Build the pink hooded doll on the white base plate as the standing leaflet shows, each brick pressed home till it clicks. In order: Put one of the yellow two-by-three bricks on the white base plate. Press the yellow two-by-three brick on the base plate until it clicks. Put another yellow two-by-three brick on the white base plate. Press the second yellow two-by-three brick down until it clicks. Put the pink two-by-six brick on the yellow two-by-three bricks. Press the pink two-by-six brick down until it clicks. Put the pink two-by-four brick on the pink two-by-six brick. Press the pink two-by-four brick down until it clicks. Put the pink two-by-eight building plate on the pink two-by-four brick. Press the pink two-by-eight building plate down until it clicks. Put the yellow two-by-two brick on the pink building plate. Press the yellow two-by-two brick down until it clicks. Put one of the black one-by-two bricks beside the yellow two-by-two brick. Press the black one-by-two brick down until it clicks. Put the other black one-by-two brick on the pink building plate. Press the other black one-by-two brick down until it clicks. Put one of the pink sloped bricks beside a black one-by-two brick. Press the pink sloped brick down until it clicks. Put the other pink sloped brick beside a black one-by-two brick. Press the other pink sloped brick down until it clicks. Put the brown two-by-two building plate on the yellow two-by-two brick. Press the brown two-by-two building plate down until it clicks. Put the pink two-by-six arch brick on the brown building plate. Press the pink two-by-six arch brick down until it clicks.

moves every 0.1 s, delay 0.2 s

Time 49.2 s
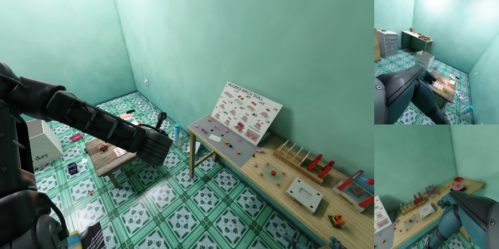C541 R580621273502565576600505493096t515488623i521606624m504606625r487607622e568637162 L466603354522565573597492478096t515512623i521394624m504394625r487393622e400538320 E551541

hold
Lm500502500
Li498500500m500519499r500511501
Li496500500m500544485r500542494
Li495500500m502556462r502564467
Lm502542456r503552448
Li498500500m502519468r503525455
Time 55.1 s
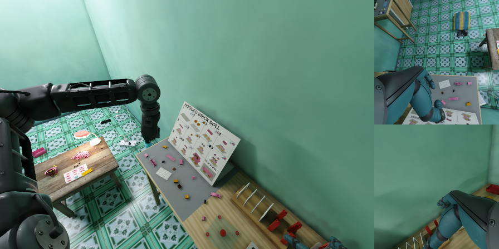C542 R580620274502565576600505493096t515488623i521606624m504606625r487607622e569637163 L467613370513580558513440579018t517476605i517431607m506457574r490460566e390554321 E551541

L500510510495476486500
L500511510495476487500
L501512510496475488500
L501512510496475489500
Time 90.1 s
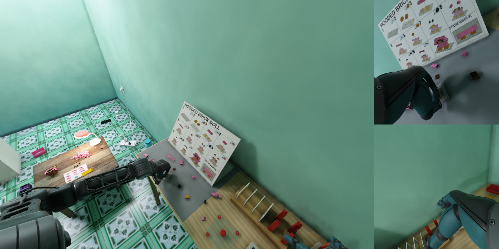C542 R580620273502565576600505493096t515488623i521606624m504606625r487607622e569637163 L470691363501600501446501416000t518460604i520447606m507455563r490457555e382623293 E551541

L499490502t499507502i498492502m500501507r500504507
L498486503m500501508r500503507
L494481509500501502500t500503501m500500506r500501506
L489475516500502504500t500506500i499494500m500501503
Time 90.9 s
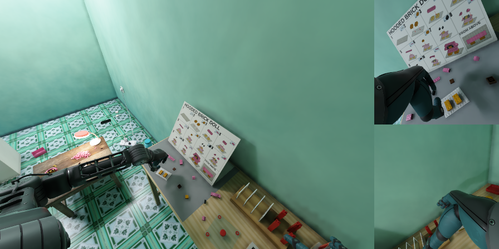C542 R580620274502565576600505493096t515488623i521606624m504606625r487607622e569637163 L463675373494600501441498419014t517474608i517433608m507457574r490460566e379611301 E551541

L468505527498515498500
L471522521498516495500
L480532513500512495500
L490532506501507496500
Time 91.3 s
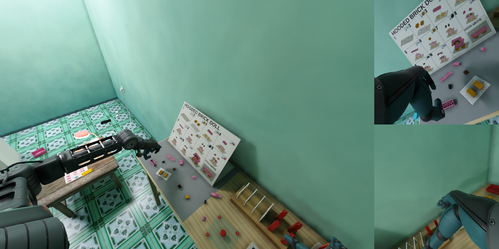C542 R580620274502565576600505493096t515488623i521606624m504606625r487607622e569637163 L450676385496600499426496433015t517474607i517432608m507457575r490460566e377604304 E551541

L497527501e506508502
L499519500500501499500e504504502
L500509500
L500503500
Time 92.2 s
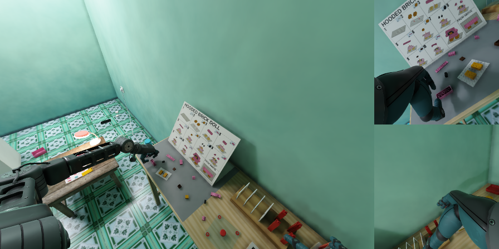C542 R580620274502565576600505493096t515488623i521606624m504606625r487607622e569637163 L447689387500600500421500438015t517474607i517432608m507457575r490460566e380608305 E551541

L501510503
L500510501
L499509500
L500507499
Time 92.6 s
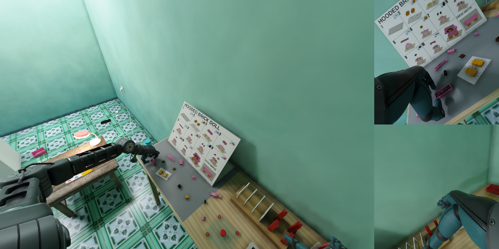C542 R580620274502565576600505493096t515488623i521606624m504606625r487607622e569637163 L447693388500600500421500439015t517474607i517432608m507457575r490460566e382610306 E551541

L500505500
hold
hold
L499501500t500495499i500505500
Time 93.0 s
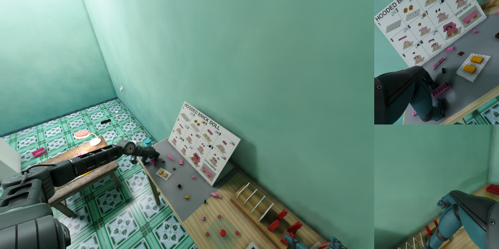C542 R580620274502565576600505493096t515488623i521606624m504606625r487607622e569637163 L448695388500600500421500439014t517474607i517433607m507457575r490460566e383611306 E551541

hold
Lt500495500
Li500505500
L500501499
Lt500499500i501505501
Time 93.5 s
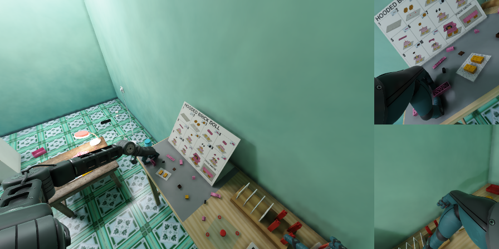C542 R580620274502565576600505493096t515488623i521606624m504606625r487607622e569637163 L447695388500600500421500439007t518469606i518437607m507457575r490460566e383611305 E551541

Lt500498500i501505501
Lt500500499i500501499
L499502498500500500500t500498498i500502498m500500498r500500498
Lt501495497i501504497m500500497r500500497
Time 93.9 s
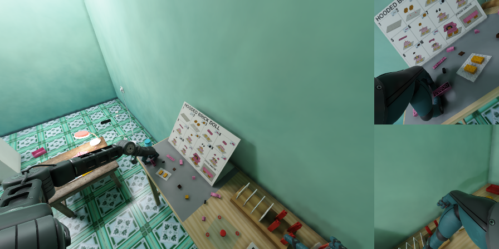C542 R580620274502565576600505493096t515488623i521606624m504606625r487607622e569637163 L448695388500600500421500439005t517468607i518440609m507457575r490460566e383611305 E551541

Lm500500497
L500501500t501495498i501506498m500500497r500500497
Lm500500497r500500497
Lm500500497
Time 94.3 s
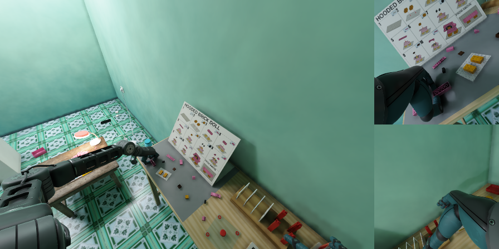C542 R580620274502565576600505493096t515488623i521606624m504606625r487607622e569637163 L447695388500600500421500439004t518467605i519440607m507457572r490460563e383611305 E551541

Li501506498m500500497r500500497
Lt500495498m500500497
Ri499500500m500493500r500499500 Lm500500497r500499497
Ri497500500m500467494r500480501
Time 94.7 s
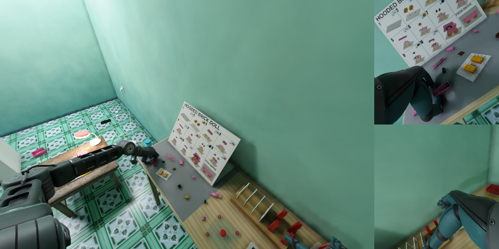C542 R580620274502565576600505493096t515488623i521606624m504606625r487607622e569637163 L447695388500600500421500439003t518467606i519441607m507457568r490460559e383611305 E551541

Ri495500500m501444473r501448487 Lm500500497r500499498
Ri495500500m502448456r502437457
Rm501471460r502457447
Rr502485460 Lm500499499r500498499
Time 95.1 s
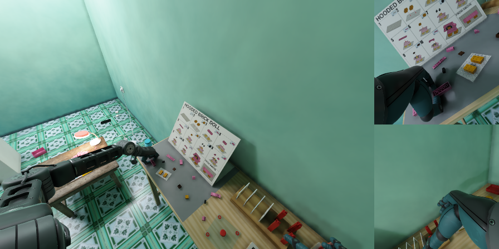C542 R580620274502565576600505493080t515488623i517605624m505561610r488569617e569637163 L447695388500600500421500439003t518467606i519441607m507457564r490459557e383611305 E551541

Rm501497492r501498486
Rm501500494r500500494
Rr500500497
hold
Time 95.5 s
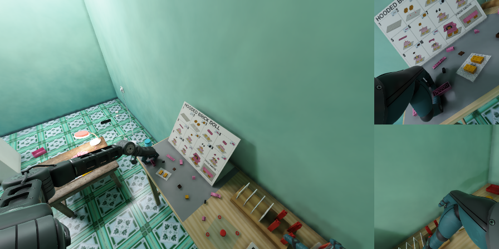C542 R580620274502565576600505493071t515488623i515605624m506543578r490540570e569637163 L447695388500600500421500439004t518467606i519441607m507456563r490457556e383611305 E551541

hold
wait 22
R497503502501499502500t500511501i500484500 L500494499
R493506506502498504500i500483498 L501486498499500500500
R489509509502497506500t500513501i500485495 L508480494496498497500
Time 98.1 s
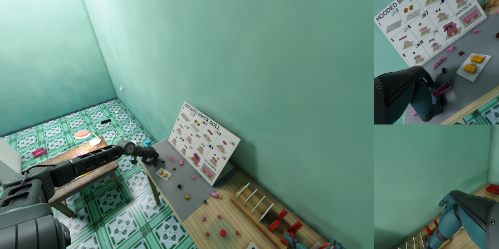C542 R580620274502565576600505493071t515488623i515605624m507544574r490540566e568637163 L447695388500600500421500439004t518467606i519441607m507456563r490457556e382611305 E551541

R487511511503496507500t500510497i501486483 L517478487492496494500
R486514513504495508500t500511491i501488486 L527479478487493491500
R483517514504495509500t501513483i501490490 L533481472484491489500e498498499
R480519517504494511500t501509485i501491497 L535483471482491488500
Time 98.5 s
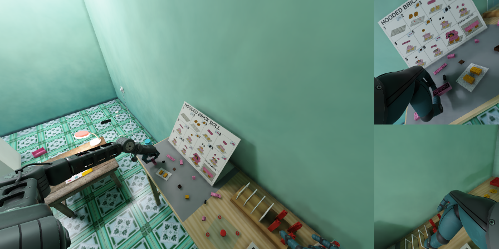C542 R575624278492561579599515499042t515504623i516580614m507544574r490540566e564640163 L453686383506599492423500436004t518467606i519441608m507456563r490457556e380608305 E551541

R479522519504493512500t501511490i501494499e489507501 L535484471481492488500
R479524519505493512500t501511497i501495500e489507500 L536486470480492489500
R480525518505493512500t499503499i500498499r500500499e488507500 L537487469480492489500
R479525518504493512500t500507498i502490496m500500498r500500497e487507501 L537489469479493490500
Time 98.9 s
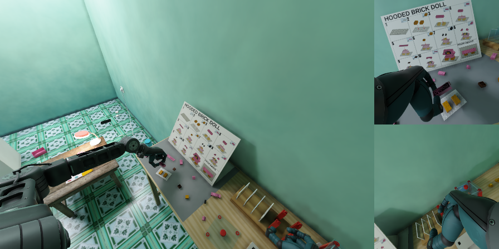C542 R566633286475553581595531509024t517518607i517570608m507544574r490540566e559644164 L469679369525591468432493427004t518467606i519441608m507456563r490457556e381609304 E551541

R479525518504493512500t500501500i500499500m499500500r500500499e488506503 L537490469479493490500
R480526518503493512500m500500501r500500501e489506503 L538491469479493490500
R480527517503493511500t501502500i500499501m500500501r500500501e490505504 L538492468478494491500t501496498i501507496m500499500
R480527517503494511500t500502500i499502501m500500501r500500501e491504505 L538493468478494491500
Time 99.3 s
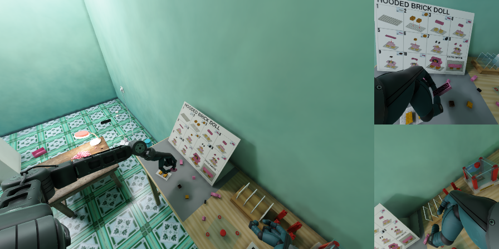C542 R556643294458542580586546521015t517525606i518565606m506544573r490540565e554647165 L485673355542572446438479424004t518467606i519441608m507456563r490457556e384614305 E551541

R481527517503494510500 L538494468478494491500
R483524517502494508500 L538495467477495492500
R484520516502496507500i500501500 L538496466477496492500
R486514515501497505500 L539497467477496492500e519524493
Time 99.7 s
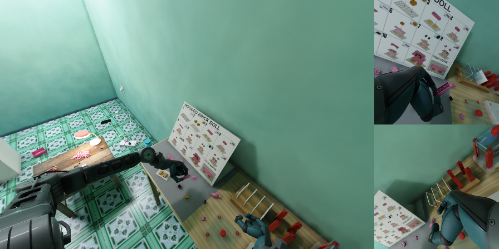C542 R547655301444531577575558531014t517526606i517568608m506544574r490540566e550648168 L502670340556545430441462429004t518467606i518441607m507455563r490457556e390622304 E551541

R487512513500498503500 L539499466477497492500e522525491
R490507512 L539500466477498492500
R492504509 L538501466477498492500
R496502505500500500500 L535502469479498493500
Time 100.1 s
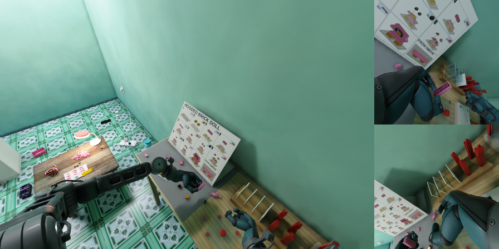C542 R541661308439526575570562535014t517526606i517568608m506544574r490540566e547649173 L519667325563511423439446442004t518467606i518441607m507455563r490457556e400633300 E551541

L530502474483499495500
L522502481487500496500
L515501487491500497500
L507501494
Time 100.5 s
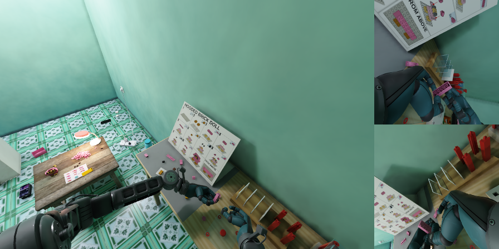C542 R539661310439526575570562535014t517526606i517568608m506544574r490540566e547649175 L534667312563483425434437459004t518467606i518441607m507455563r490457556e410642293 E551541

L502500498499500500500
hold
hold
R498502502501500501500
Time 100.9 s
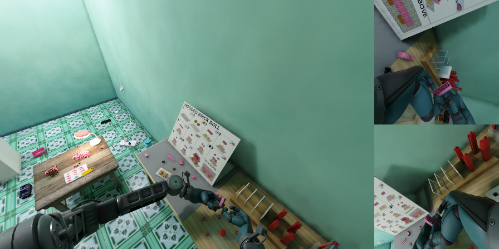C542 R539661310439526575570562535014t517526606i517568608m506544574r490540566e547649175 L537667310563477426433436463004t518467606i518441607m507455563r490457556e412644292 E551541

R496503504501500503500
R494504507500500504500
R494505509500501503500
R494504509501501502500
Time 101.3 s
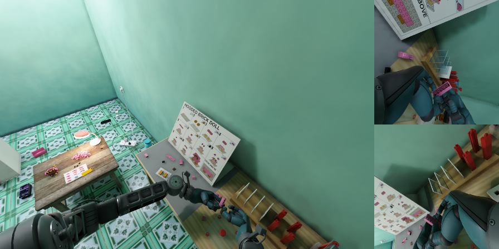C542 R538662311438524575568564536014t517526606i517568608m506544574r490540566e545649176 L536667310563477426433436463004t518467606i518441607m507455563r490457556e412644292 E551541

R494503507
R495502506
R496501505
hold
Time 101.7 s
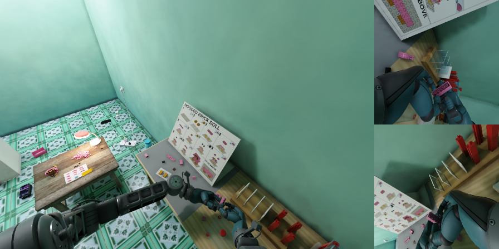C542 R535664314438522576567565536014t517526606i517568608m506544574r490540566e543650179 L536667310563477426433436462004t518467606i518441607m507455563r490457556e412644292 E551541

hold
Rt501505500i501495500
hold
Ri500495500
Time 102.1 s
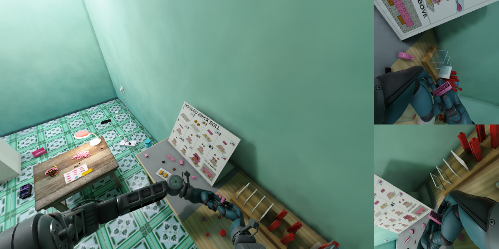C542 R535664315438521576567565536014t517526606i517568608m506544574r490540566e543650180 L537667310563477426433436462004t518467606i518441607m507455563r490457556e412644292 E551541

Rt500502500i500495500
Ri500495500
Rt500501500i500499500
Rt500502500i500501500
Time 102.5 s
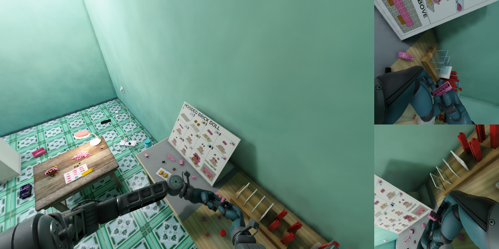C542 R535664315438522576567565536006t518532606i518562608m506544574r490540566e543650180 L536667310563477426433436462004t518467606i518441607m507455563r490457556e412644292 E551541

Rt500503500
Rt500504500
hold
Rt500500499i500497499m500500499
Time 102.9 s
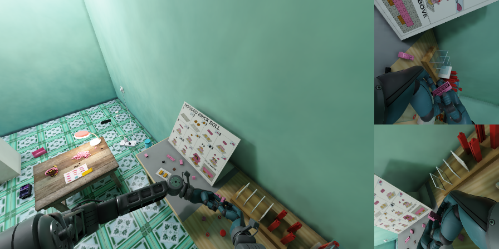C542 R535664315438522576567565536005t518534607i518563608m506544574r490540566e543650180 L536667310563477426433436462004t518467606i518441607m507455563r490457556e412644292 E551541

Rt500502498i501494497m500500497r500501498
R500501500t501505497i502492496r500500497
Rm500500497 Lt499496499
Rt501506497i501493497m500500497r500500497
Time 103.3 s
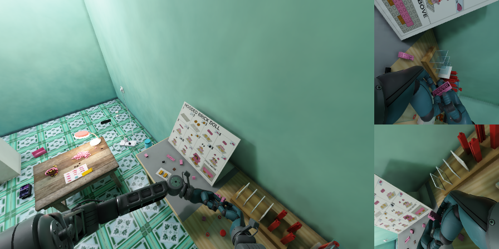C542 R535664315438522576567565536003t517534606i518561608m506544573r490541565e543650180 L536667310563477426433436462004t518467606i518441607m507455563r490457556e412644292 E551541

Rm500500497r500500497
Rm500500497
Rm500500497r500500497
hold
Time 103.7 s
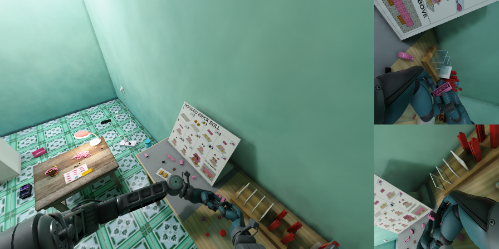C542 R535664315438522576567565536003t518534606i518561608m506544569r490540561e543650179 L536667310563477426433436463004t518467607i518441607m507455563r490457556e412644292 E551541

Rm500500497r500501497
hold
Rm500500497r500501498
hold
Lt500496498i501505497
Rm500501499r500501499 Lt500499499i500502499
Lt500501500i500499500
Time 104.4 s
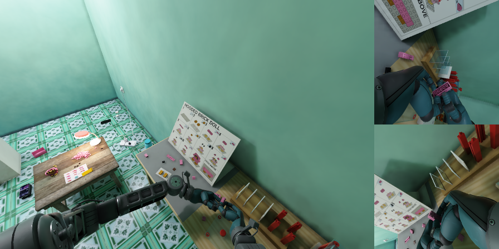C542 R535664315438522576567565536003t518534606i518561608m506544563r490542557e543650179 L536667310563477426433436463004t518467607i518441607m507455563r490457556e412644292 E551541

Lt500504500i500497500
Lt500506500i500495500
Lt500506500i499493500m500501505r500502504
Lt500502500i499495500m500501506r500501505
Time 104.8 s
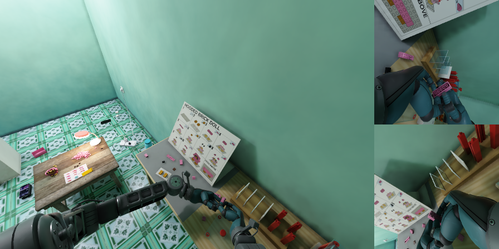C542 R535664315438522576567565536004t518534606i518561608m506545563r490543556e543650179 L536667310563477426433436462009t518471607i518438607m507455563r490457556e412644292 E551541

Li499498500m500500506r500501506
Lm499500506r500501506
Lm499501505
R501499499 L499500501r500501504
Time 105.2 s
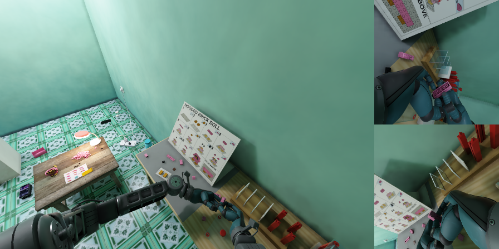C542 R535664315438522576567565536004t518534606i518561608m506545563r490543556e543650179 L536667310563477426433436462014t518473607i517434607m507456570r490459562e412644292 E551541

R504498495 L495502506m500500502
R509496489499501499500e509500490 L491503510501500500500
R515492480498504495500e511500483 L489500511506498501500
R519488472497507489500e509500477 L490496509512495503500
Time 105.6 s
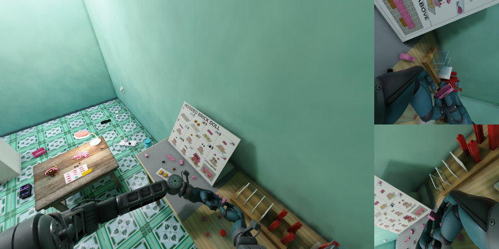C542 R537663313439522576567565535004t518534606i518561608m506545563r490543556e544650177 L534668312563478426433436462013t518473607i517433607m506457574r490460566e411643293 E551541

R521486466495511484500e502502475 L496491501518493505500
R522486462493513481500e498503476 L503487493523493507500
R522487465493512482500e498502480 L506485490522494506500e481473526
R520490471494511484500e499501484 L506486491519495505500e488473528
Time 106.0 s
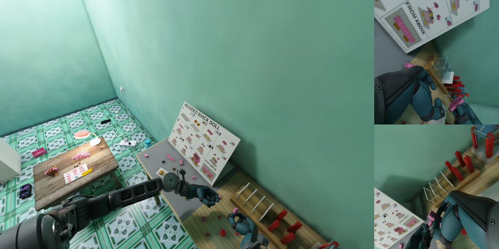C542 R546658299458540581584551519004t518534606i518561608m506545563r490543556e546650167 L533665313570501429442444441013t518473607i517433607m506456574r490460566e402637297 E551541

R518492474494510485500 L506489491517497504500
R517493472493510485500 L506488489518498504500e500507490
R518495469493510484500 L507489488520497505500e505527467
R519496468492510484500 L508489488522496507500e510530463
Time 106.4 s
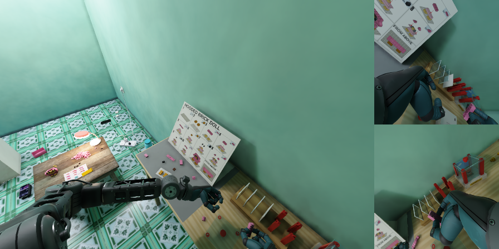C542 R555655287481555582595531501004t518534606i518561608m506545563r490543556e546650160 L536660309573525436448460425013t518473607i517433607m506456574r490460566e399631302 E551541

R520497470492510484500 L508489489524497508500e514525471
R517498475493509485500 L508488490525498508500e516519478
R512500481494506489500 L508489490523498508500e517515485
R508500487496504493500 L507491490519499507500
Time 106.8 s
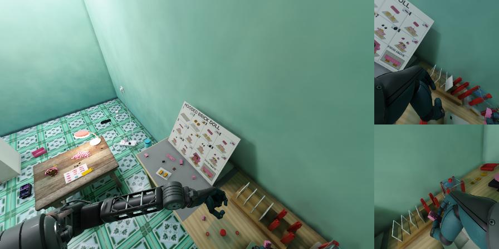C542 R564654274507565576599507485004t518534606i518561608m506545563r490543556e547650155 L539656305571552453455483412013t518473607i517433607m506456574r490460566e405642289 E551541

R504500494 L505494493514500506500
L503496496509500504500
R500500501
L500500499501500500500
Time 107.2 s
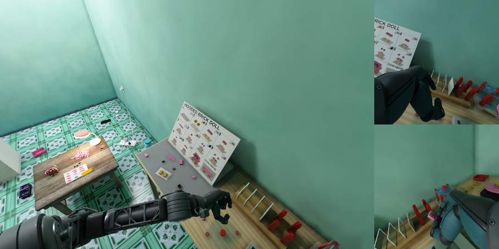C542 R567654270514567573598500481004t518534606i518561608m506545563r490543556e547649153 L541654302567567467457499410013t518473607i517433607m506456574r490460566e410646286 E551541

hold
L500500500
B500500501
B499500505
B499500511
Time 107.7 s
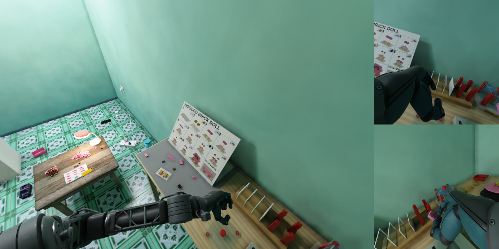C542 R567654270514567573598500481004t518534606i518561608m506545563r490543556e547649153 L541654302567567468457500410013t518473607i517433607m506456574r490460566e410646286 E551541

B499500519
B498500526
B497500532
B497500538
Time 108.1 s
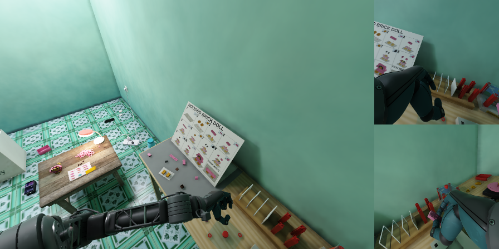C542 R566654272512567573599500483004t518534606i518561608m506545563r490543556e549649155 L539654303567567469459500409013t518473607i517433607m506456574r490460566e407646284 E551541

B497500544
B496500550
B495501556
B495501561
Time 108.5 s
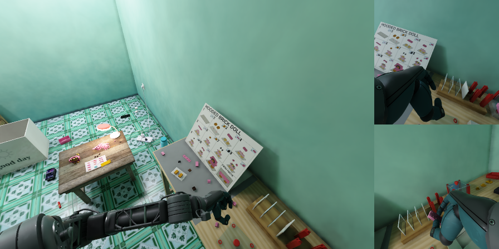C541 R564652274511567574599500485004t518534606i518561608m506545563r490543556e550648158 L537652305568567470460500408013t518473607i517433607m506456574r490460566e405644283 E551541

B495501566
B494502570
B493502573
B493503576
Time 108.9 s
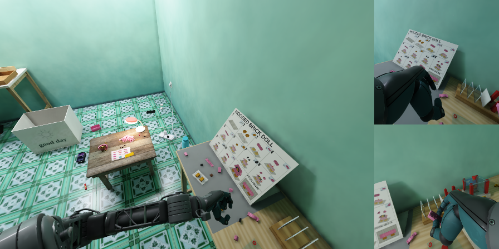C541 R564654274509567574599500488004t518534606i518561608m506545563r490543556e553649159 L536654304569567472463500407013t518473607i517433607m506456574r490460566e404646278 E551541

B493504579
B493504581
B493504583
B493505584
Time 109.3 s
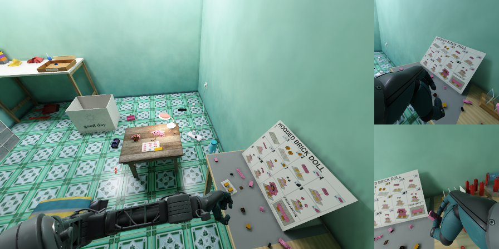C541 R562653278509567574599500488004t518534606i518561608m506545563r490543556e551649163 L534653308569567472463500407013t518473607i517433607m506456574r490460566e401645282 E551541

B494505585
B494506584
B494506583
B495506582
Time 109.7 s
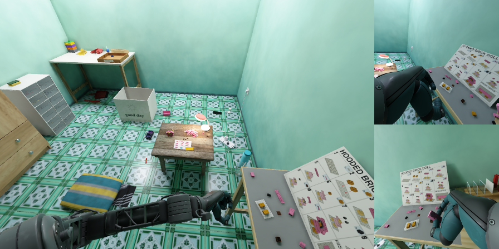C541 R557653272509567574599500488004t518534606i518561608m506545563r490543556e547648157 L529653302569567472463500407013t518473607i517433607m506456574r490460566e397645275 E551541

B496506581
B496507578
B496507575
B497506572
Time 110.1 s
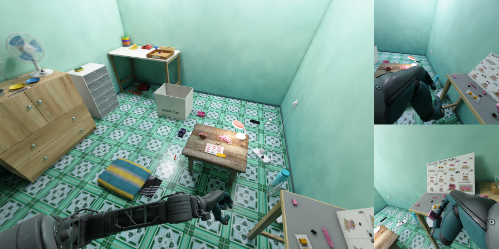C541 R560652276509567574599500488004t518534606i518561608m506545563r490543556e549647160 L532652306569567472463500407013t518473607i517433607m506456574r490460566e400644280 E551541

B498505568
B498505563
B499505559
B499505554
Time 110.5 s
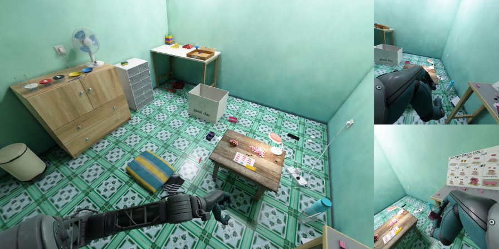C541 R562654275510567574599500486004t518534606i518561608m506545563r490543556e550649159 L535653305568567471461500408013t518473607i517433607m506456574r490460566e403646281 E551541

B499504548
Rt499506497r500501500 B500503542
B500502536
B499502529
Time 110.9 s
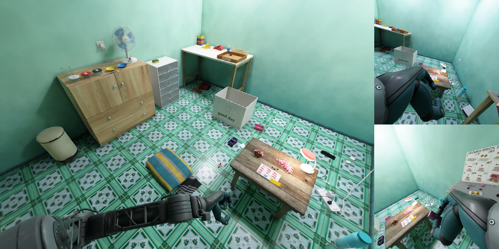C541 R565653272511567574599500485004t518534606i518561608m506545563r490543556e551648156 L538653303568567470460500408013t518473607i517433607m506456574r490460566e407645282 E551541

B500502522
B500501516
B500501509
hold
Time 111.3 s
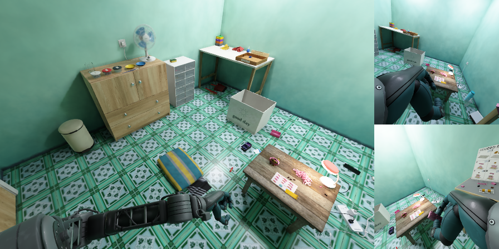C541 R564654272514567573598500482004t517534606i518561608m506545563r490543556e546649155 L538654303567567468457500410013t518473607i517433607m506456574r490460566e407646287 E551541

hold
hold
hold
E495501
